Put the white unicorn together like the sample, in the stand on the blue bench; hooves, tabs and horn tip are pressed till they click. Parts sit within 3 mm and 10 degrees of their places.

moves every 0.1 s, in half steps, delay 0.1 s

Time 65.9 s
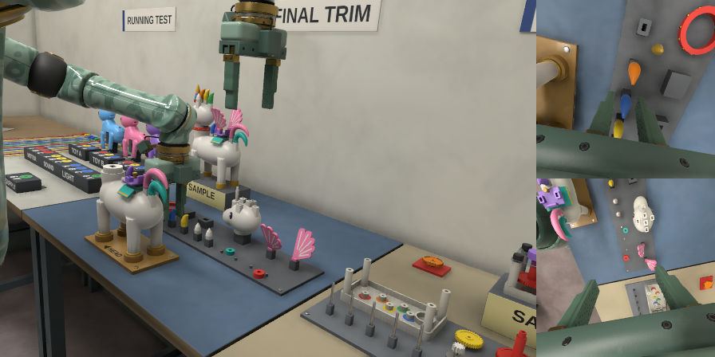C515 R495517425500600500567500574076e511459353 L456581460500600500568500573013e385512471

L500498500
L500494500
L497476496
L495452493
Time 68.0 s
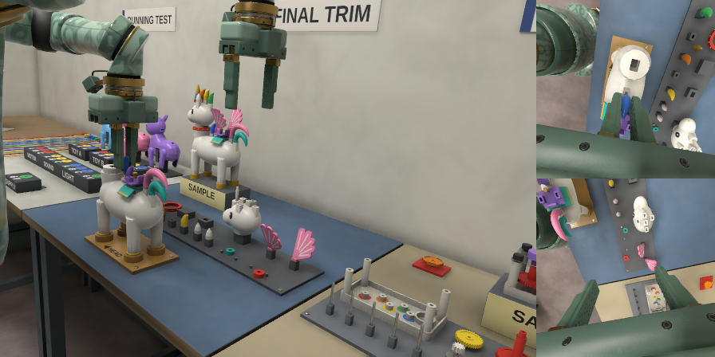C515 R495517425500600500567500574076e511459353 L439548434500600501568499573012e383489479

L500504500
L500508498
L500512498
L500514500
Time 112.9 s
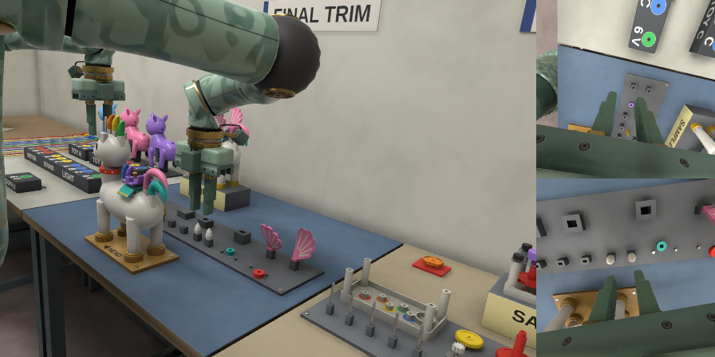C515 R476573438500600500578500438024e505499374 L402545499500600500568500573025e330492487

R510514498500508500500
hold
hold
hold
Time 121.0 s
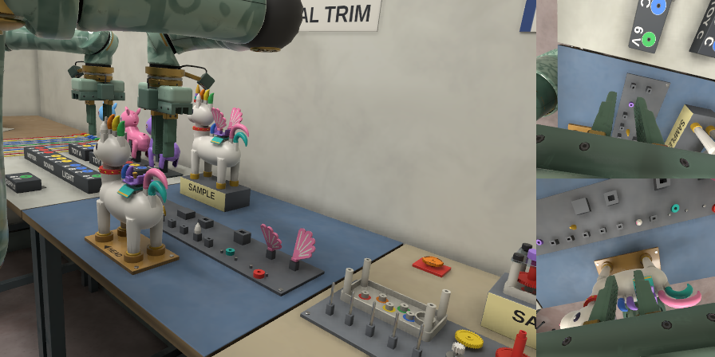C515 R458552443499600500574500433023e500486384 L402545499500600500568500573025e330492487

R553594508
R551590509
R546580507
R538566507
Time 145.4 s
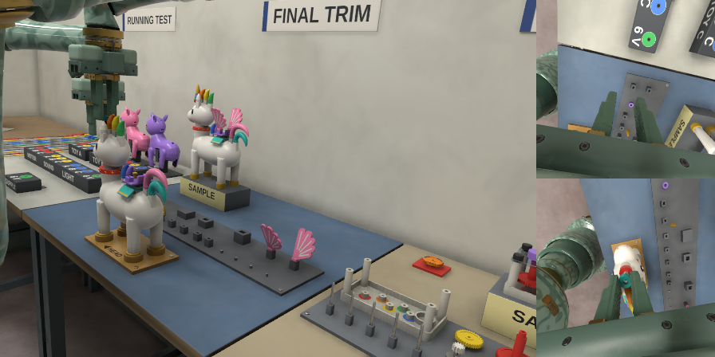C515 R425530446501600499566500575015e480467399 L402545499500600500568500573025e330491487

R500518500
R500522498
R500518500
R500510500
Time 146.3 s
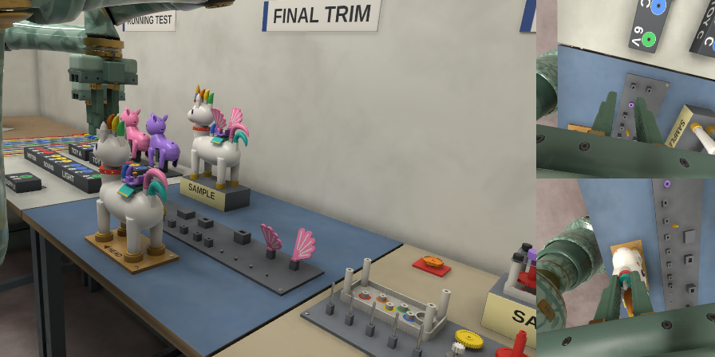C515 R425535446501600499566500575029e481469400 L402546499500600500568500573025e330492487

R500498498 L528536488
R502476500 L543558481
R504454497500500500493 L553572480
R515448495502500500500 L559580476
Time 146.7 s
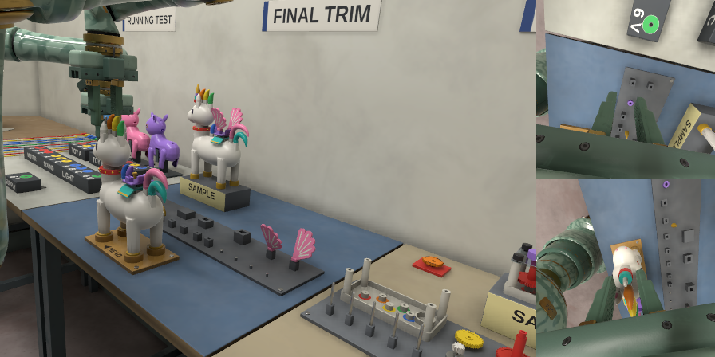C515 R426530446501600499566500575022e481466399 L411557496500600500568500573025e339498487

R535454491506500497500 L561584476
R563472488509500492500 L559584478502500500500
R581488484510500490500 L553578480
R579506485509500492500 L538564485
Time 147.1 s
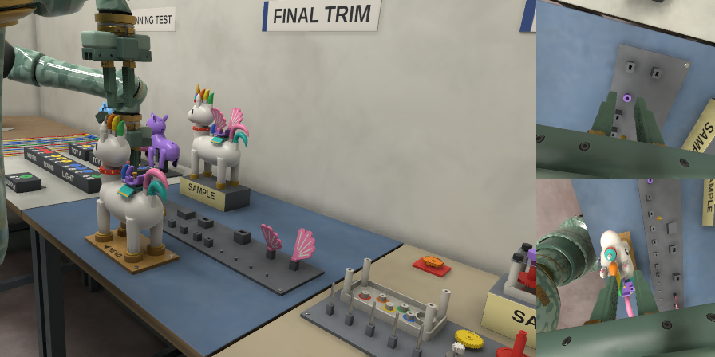C515 R438524444505600505566493575022e488461391 L423575492500600500568500573025e352508485

R568518485507500493500 L518544490
R573532486508502490500e545518461 L507524497
R581542484512502489500 L502506500
R590548483512500489500
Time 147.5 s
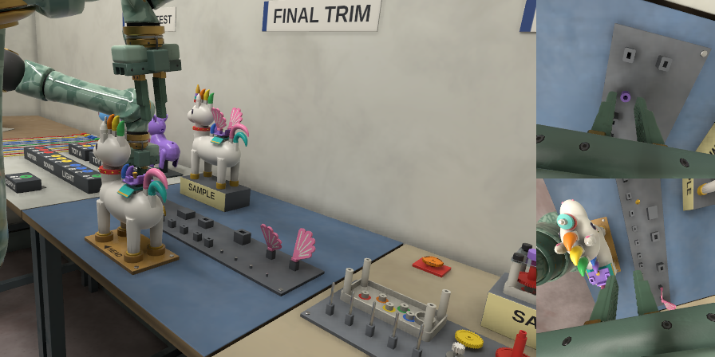C515 R457532440512598513566482573022e499464382 L426581491500600500568500574025e355512483

R590548481512500489500
R588548481512502489500
R588546483510502490500
R582544484510500490500
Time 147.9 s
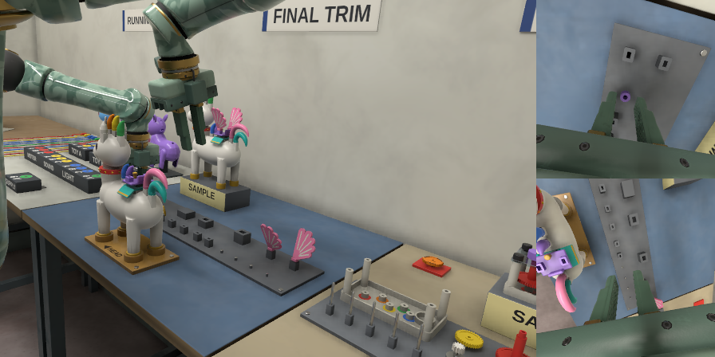C515 R475541437519596521564472571022e508470369 L426581491500600501568499574025e355512483

R570536484508500490500
R547524489507500493500
R527514495
R512506498
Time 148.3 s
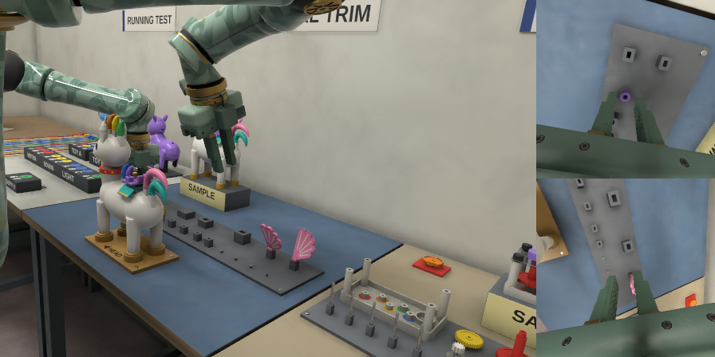C515 R486547435523594526563465570022e512474362 L426581491500600500568500574025e355512483

hold
hold
hold
L500508498
L500518498
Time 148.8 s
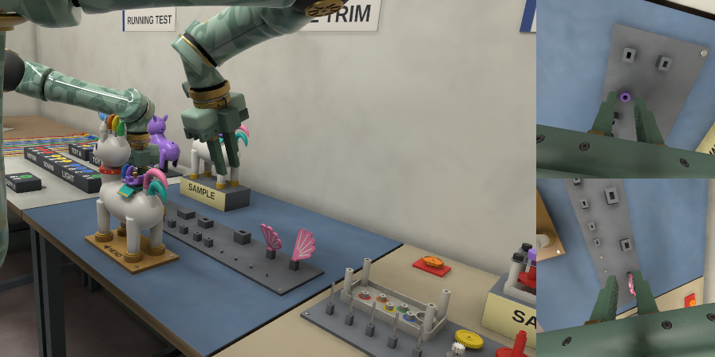C515 R487547434524594525563465570022e512474362 L426583490500600500568500574025e355512483

L500520500
L500516500
L500510500
hold
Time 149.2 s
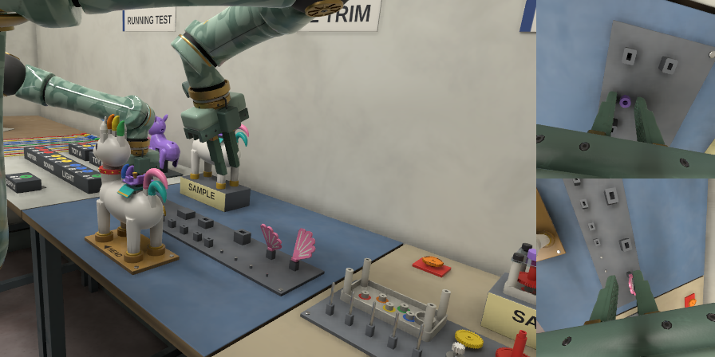C515 R487547434524594525563465570022e512474362 L426586491500600500568500574025e356514482

hold
L498498498500500500475
hold
hold
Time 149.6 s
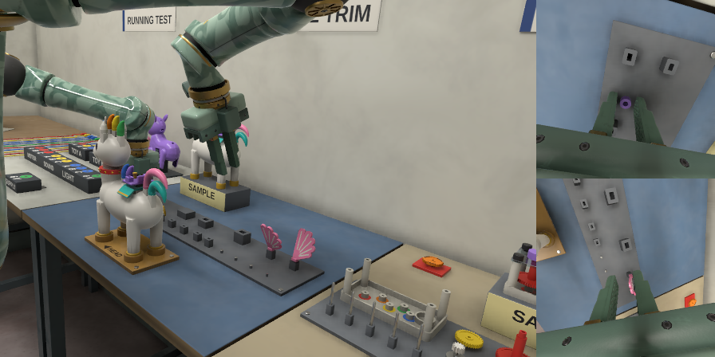C515 R487547434524594525563465570022e512474362 L426586490500600500568500574013e356514482

hold
L500496500
L500476498
L501452494
L500430480
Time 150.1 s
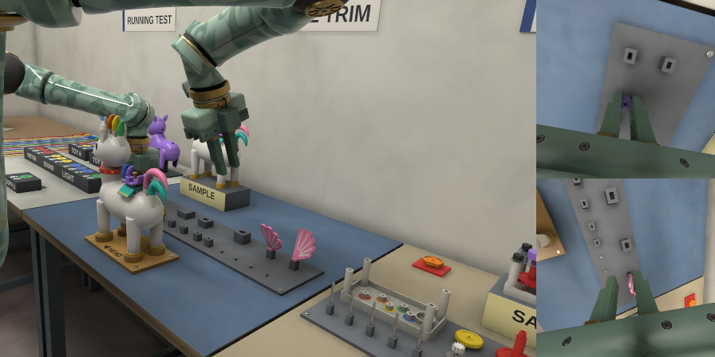C515 R487547435524594525563465570022e512474362 L426580490500600501568499574013e355512483

L501418461
L500412449
L499414443
L501414443
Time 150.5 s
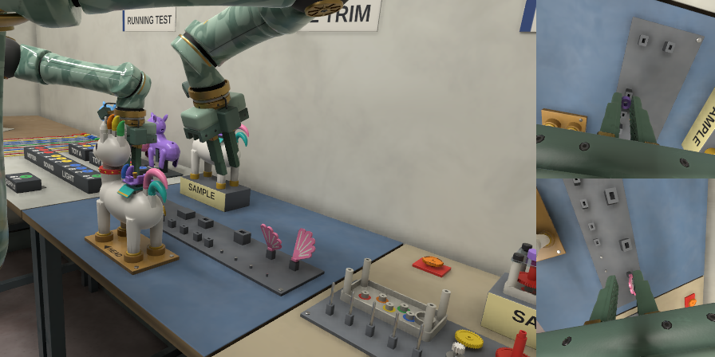C515 R487547434524594525563465570022e512474362 L426563480501600501568499573013e353503486

L501414443498498500500
L501414441
L499414441
L501414441
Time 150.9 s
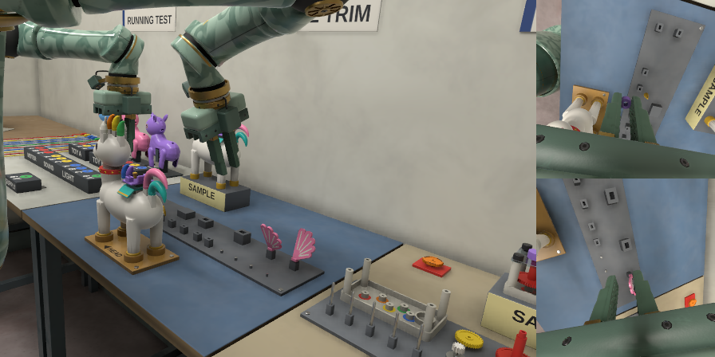C515 R487547434524594525563465570022e512474362 L425542467501600502567498574013e356490488

L501414441
L501418441
L500424439498500500500
L500444437
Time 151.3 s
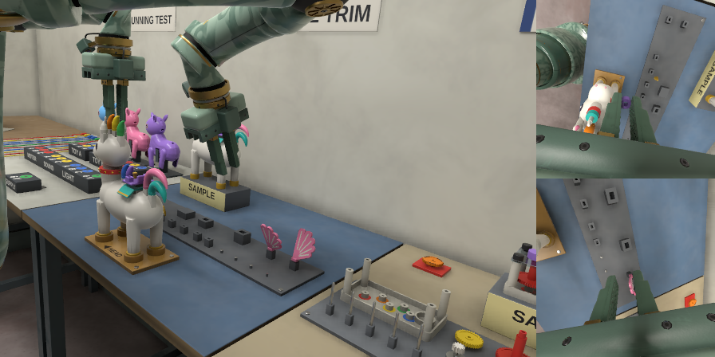C515 R487547434524594525563465570022e512474362 L425527456500600502567499574013e360477487

L500466437
L501494453
L501512473
L500512488
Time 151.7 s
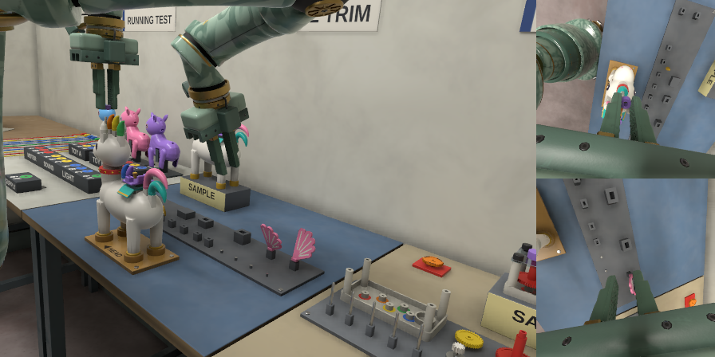C515 R487547434524594525563465570022e512474362 L425525446500600501567499574013e365472485

L499504496
hold
hold
L498504500
L498508500
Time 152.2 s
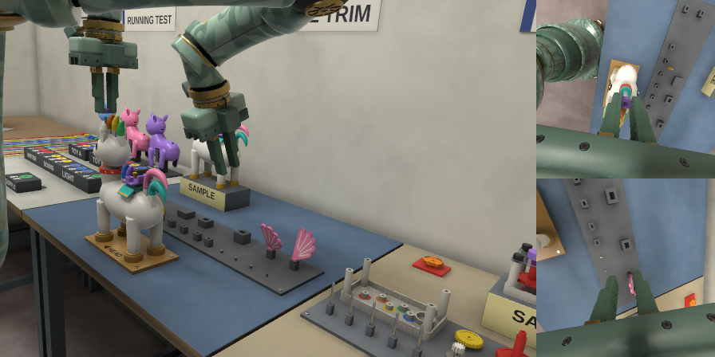C515 R487547434524594525563465570022e512474362 L425526445500600501567499574013e365473485

L500514498
L500516498
hold
L498504500
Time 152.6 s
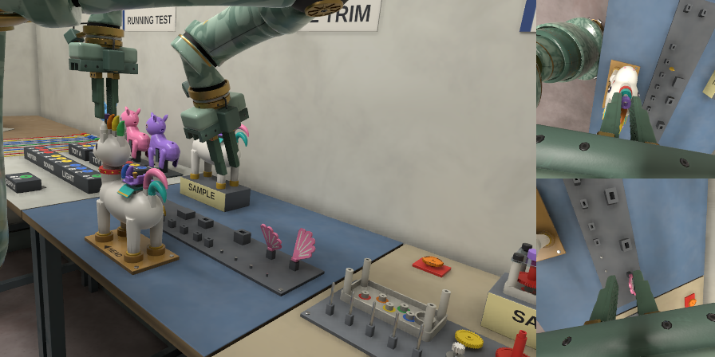C515 R487547434524594525563465570022e512474362 L425528445500600501567499574013e365475485

hold
hold
L500508500
L500516500
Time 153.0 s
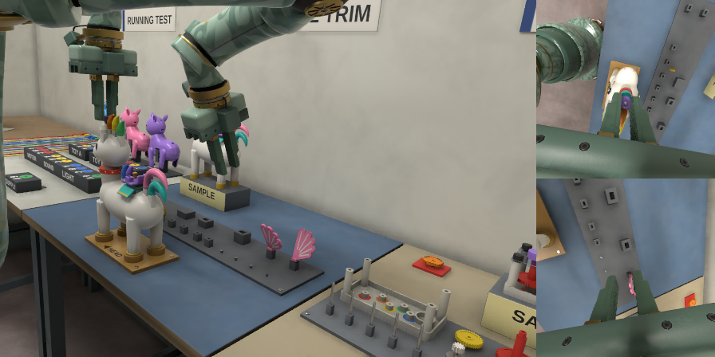C515 R487547434524594525563465570022e512474362 L425529445500600501567499574013e365476486

L500512498
hold
hold
L500502498500498500513
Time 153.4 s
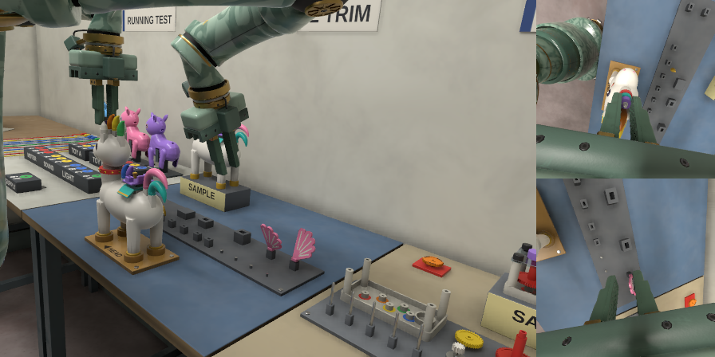C515 R487547434524594525563465570022e512474362 L425531445500600501567499574013e365477486

hold
hold
hold
L498486500
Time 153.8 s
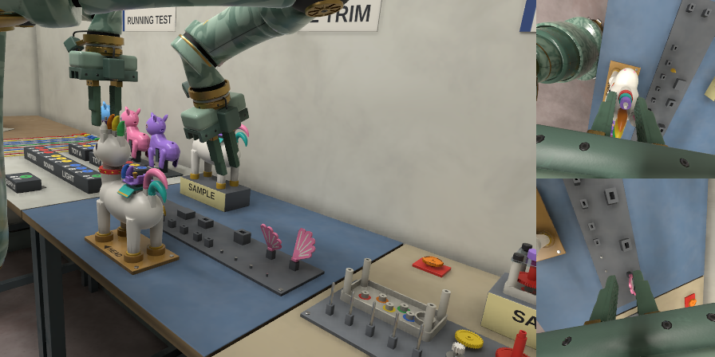C515 R487547434524594525563465570022e512474362 L425531445500600501567499575026e365477486

L498464500
L505456507500496500495
L514462520500488500500
L523478532500480500500
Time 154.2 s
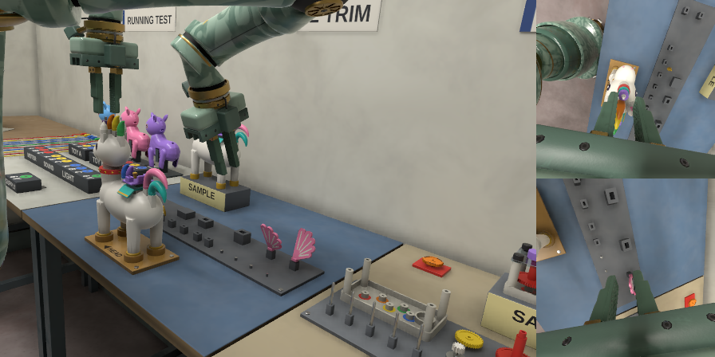C515 R487547434524594525563465570022e512474362 L427523447500600501564499577021e365471485

L526498540500474500500e506506499
L528520539500474500500
L526542538500476500500
L523564534500478500500
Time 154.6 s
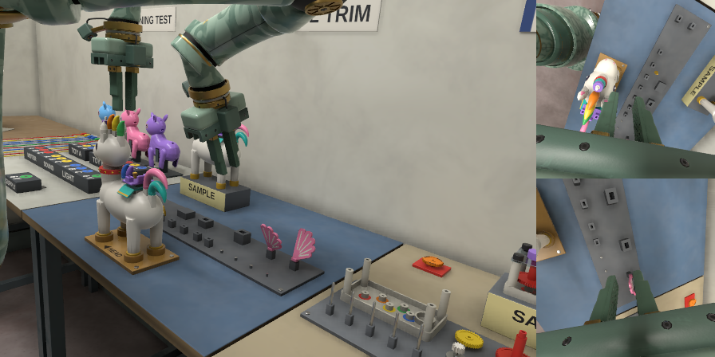C515 R487547434524594525563465570022e512473362 L433529457500600500546500589021e367474485

L523578534502478500500
L523586534502478500500
L523590534500476500500
L523592534500476498500
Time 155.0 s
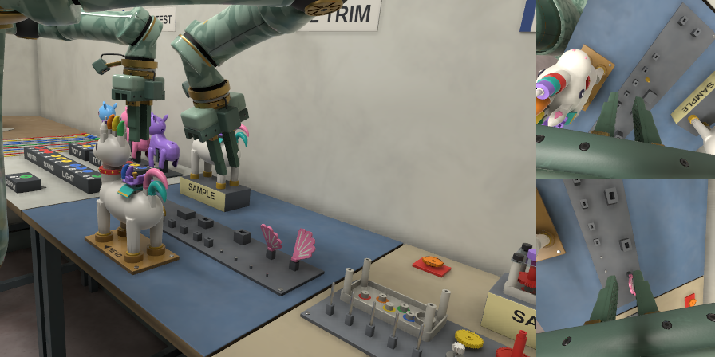C515 R487547434524594525563465570022e512473362 L438545463499600500532500595021e370486485

L523590534502478498500
L523590532502478498500
L525590532502478498500
L522584530502480500500
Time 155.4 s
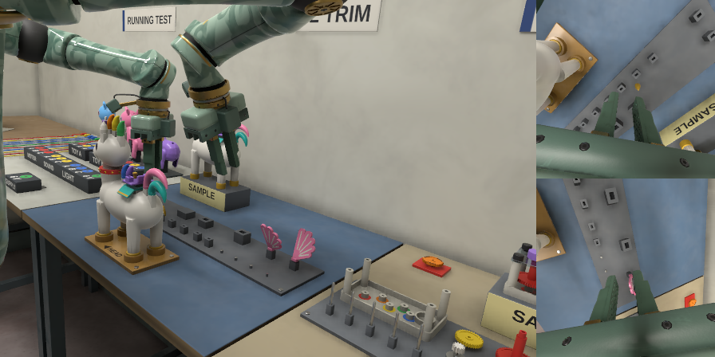C515 R487547434524594525563465570022e512473362 L444567472499600500513500599021e373498482

L517570527502484500500
L514554520502488498500
L509532513502492498500
L505514505
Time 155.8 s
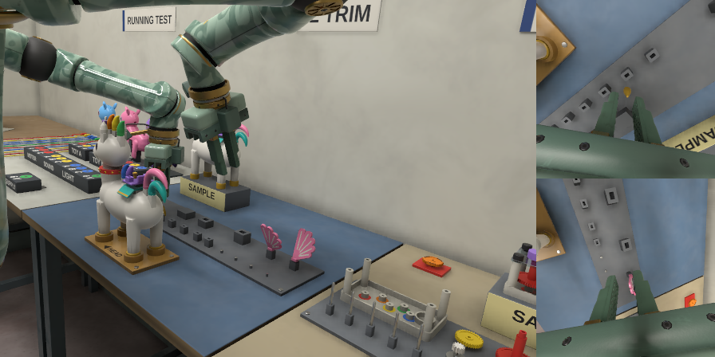C515 R487547434524594525563465570022e512473362 L447577476500600500506500600021e377505479

L502504502
hold
L500500498500498500500
hold
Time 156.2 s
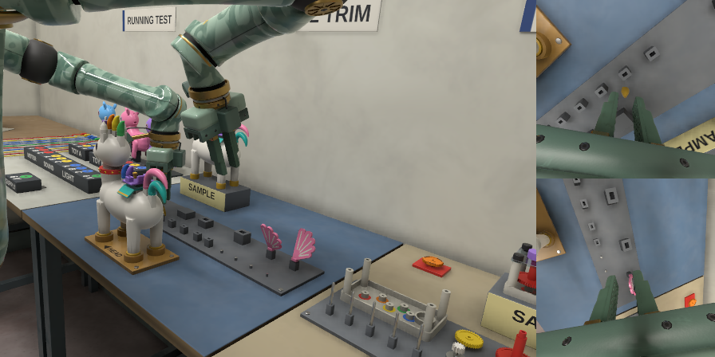C515 R487547434524594525563465570022e512473362 L447577476500600501504499600021e377506478

hold
L500516500
L500534500
L498538498
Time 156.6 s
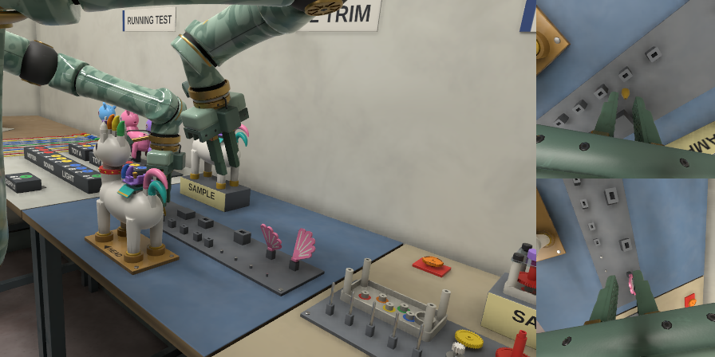C515 R487547434524594525563465570022e512473362 L447581476500600500504500600021e377508477

L498528498
L498514500
hold
hold
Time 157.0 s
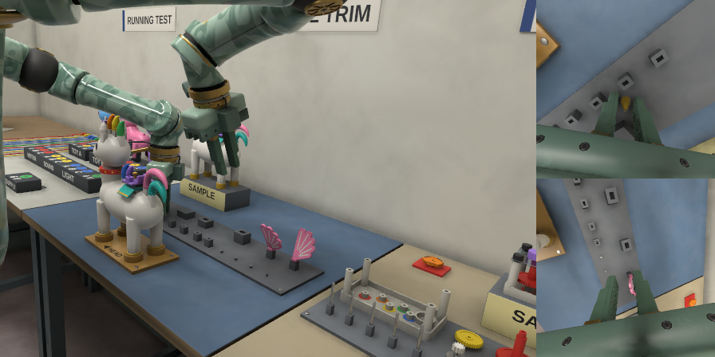C515 R487547434524594525563465570022e512473362 L447585476500600500504500600021e378510477

L500498498500500500479
hold
hold
hold
L500496500
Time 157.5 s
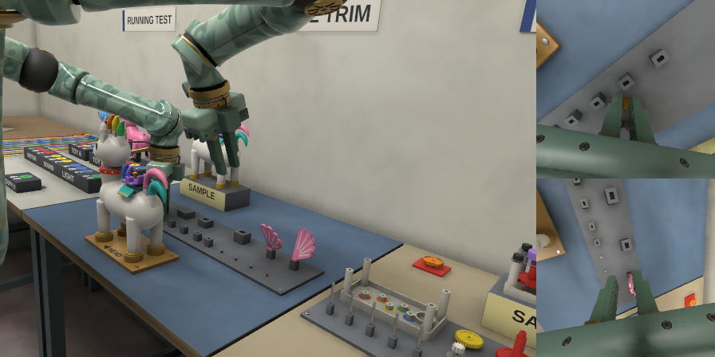C515 R487547434524594525563465570022e512473362 L447585476500600500504500600011e378510477

L500476500
L497454496500502500500
L489432486500508500500
L483418475500516500500
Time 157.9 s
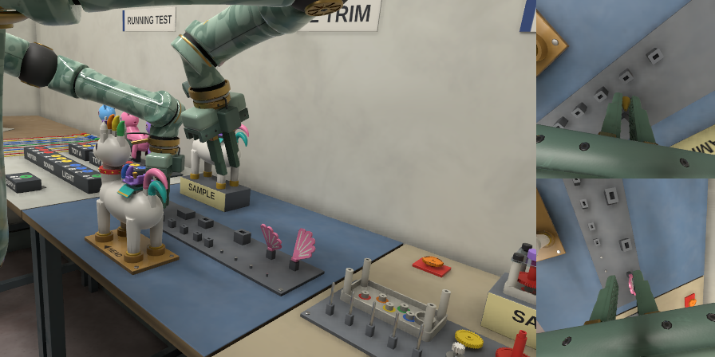C515 R487547434523594525563465570022e512473362 L446576474500600501507499600011e376505479

L478412470500522500500
L477410464498524500500
L474410462498524500500
L474412460498524502500
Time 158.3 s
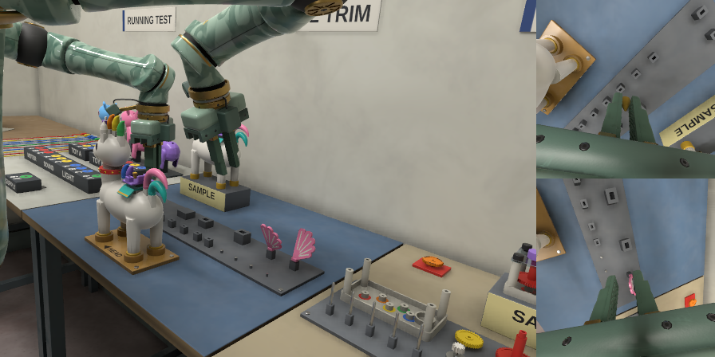C515 R487547434523594525563465570022e512473362 L441557467501600501524499597011e370495484

L474412460498524502500
L474412460500524502500
L472410463500524500500
L472410461498524500500
